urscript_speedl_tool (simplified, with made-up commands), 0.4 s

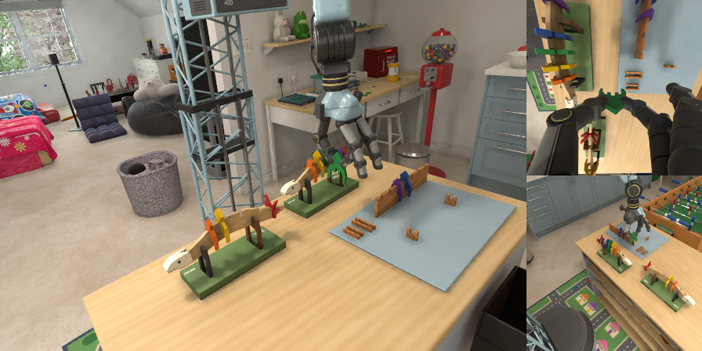R 157 350 773, 3 100 -3, 64 -4 -77, 17, tips 0 -21 175, 30 95 176, 0 19 178, -30 95 176. Camera 542, -4 44 90, 99 10 0

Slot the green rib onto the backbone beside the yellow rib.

speedl(in_tool([-0.236, -0.052, -0.020, 0.00, 0.00, 0.00]), a=5)
rq_move(251)
set_thumb([0.000, 0.000, 0.000])
set_index([0.000, 0.000, 0.000])
set_middle([0.000, 0.000, 0.000])
set_ring([0.000, 0.000, 0.000])
